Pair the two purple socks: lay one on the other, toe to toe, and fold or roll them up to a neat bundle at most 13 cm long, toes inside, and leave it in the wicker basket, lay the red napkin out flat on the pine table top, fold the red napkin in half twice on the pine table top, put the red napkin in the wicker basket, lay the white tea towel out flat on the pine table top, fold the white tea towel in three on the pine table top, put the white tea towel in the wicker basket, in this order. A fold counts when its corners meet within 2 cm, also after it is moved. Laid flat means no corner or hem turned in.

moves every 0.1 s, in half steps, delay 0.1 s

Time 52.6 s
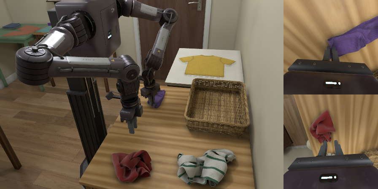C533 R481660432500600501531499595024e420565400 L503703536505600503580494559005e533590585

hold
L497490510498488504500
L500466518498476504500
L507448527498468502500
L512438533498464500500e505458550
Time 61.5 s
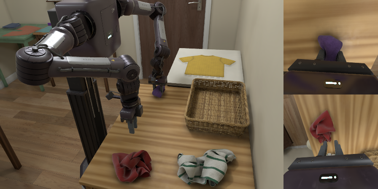C533 R481660432500600501531499595024e420565400 L514705565500600500409500542033e520588625

L498502502500500500490
L498502502500500500490
hold
L498502502500500500494
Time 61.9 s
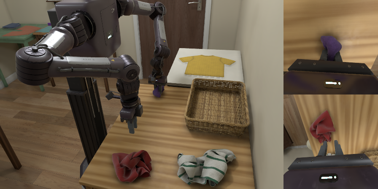C533 R481660432500600501531499595024e420565400 L514705565500600500409500542017e520588625

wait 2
L500484500
L504464500
L506448499
L508440499
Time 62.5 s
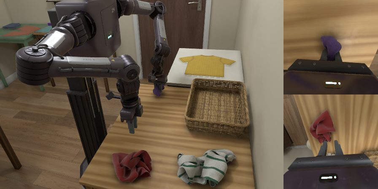C533 R481660432500600501531500595024e420565400 L515701565500600500409500542017e520587626

L515438494500498500500
L525440491500496500500
L543440487500494500500e513470493
L558442482500492500500
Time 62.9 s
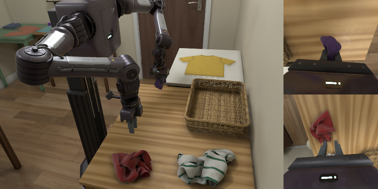C533 R481660432500600501531500595024e420565400 L518688564500600500409500541017e519581629

L568444479500492500500
L570446478500492500500
L568450479500490500500
L562454481500490500500
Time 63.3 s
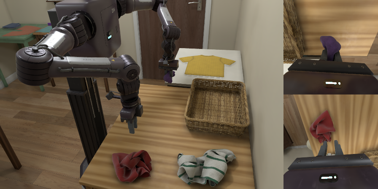C533 R481660432500600501531500595024e420565400 L533675559500600500407500536017e523575626

L545466487
L527478493500496500500
L512490497
L502496500
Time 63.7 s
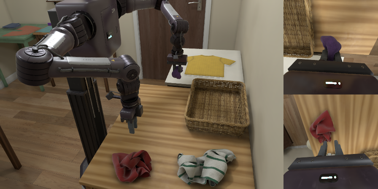C533 R481660432500600501531499595024e420565400 L544668556499600500405500531017e525573622

hold
hold
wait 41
L527500493499500492500
L560500482496500484500e512496481
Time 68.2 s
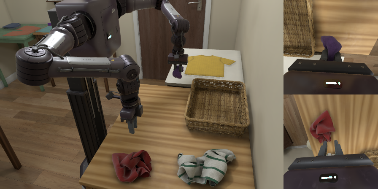C533 R481660432500600501531499595024e420565400 L544667555500600500405500531017e526572622

L582498475494498481500e512494483
L594498472491498477500e512500479
L596498472491500475500e512504477
L595498470491500473500e512504477
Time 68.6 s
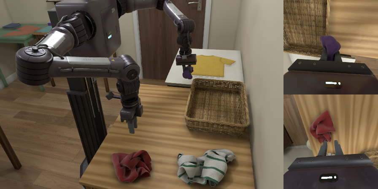C533 R481660432500600501531499595024e420565400 L561667550513599496406514530017e528572618

L598498472491500473500
L598498472491500473500
L594504472491500477500
L588514473494500479500
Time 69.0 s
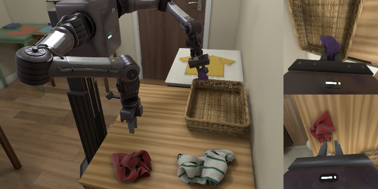C533 R481660432500600501531500595024e420565400 L583667543532594490410533529016e530573613

L578526476494500483506
L570538478495500487500e515522448
L566546479497500488500e514528438
L564546479497500490500
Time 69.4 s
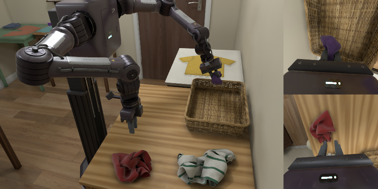C533 R481660432500600501531500595024e420565400 L601673538543589486415545527016e533578604

L558548482497500490500
L551546485497500492500
L537542488497500494500
L525538491
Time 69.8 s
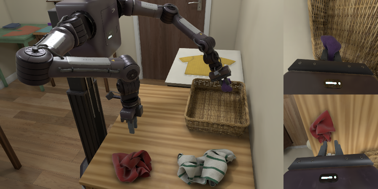C533 R481660432500600501531499595024e420565400 L615684533548586485418551526016e534586590

L515536494
L510534497
L508534499
L508530499
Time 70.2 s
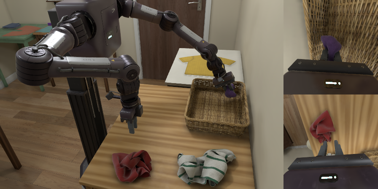C533 R481660432500600501531499595024e420565400 L620693531549586484418552526016e532593580

L506520499
L502512502
hold
L494498503500500498500
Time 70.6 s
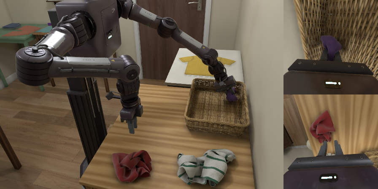C533 R481660432500600501531499595024e420565400 L622698531549586484418552526016e529598569

hold
hold
hold
hold
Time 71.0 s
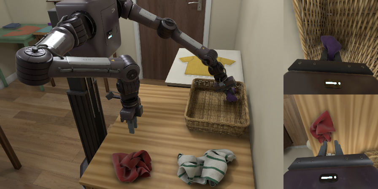C533 R481660432500600501531499595024e420565400 L622698531550585484419552526016e529599569

hold
L496494504500500500510
L496492504500500500519
L494492503
L494492503500500500529
L494490505
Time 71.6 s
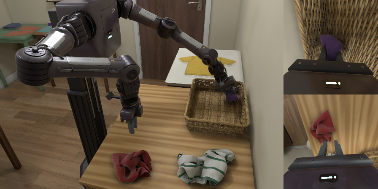C533 R481660432500600501531499595024e420565400 L622698530550585484419552526031e529598570

L494490503498500500508
L494490503
L494488503500500500506
L494484505
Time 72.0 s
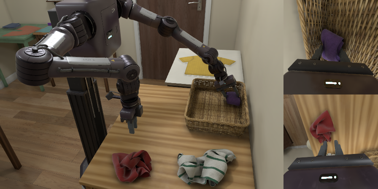C533 R481660432500600501531499595024e420565400 L622696531549585484418552526053e530597572

L490478505
L483470508
L477458510
L465448514
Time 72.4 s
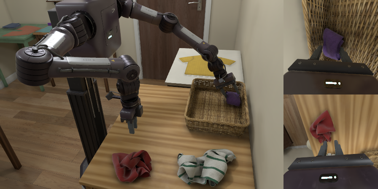C533 R481660432500600501531499595024e420565400 L620692531549585484419552526059e532593579

L454440517e508454574
L444434518e502450574
R496500502 L436434519e495456571
R490508503500496500500 L427438518501502506500e492462559
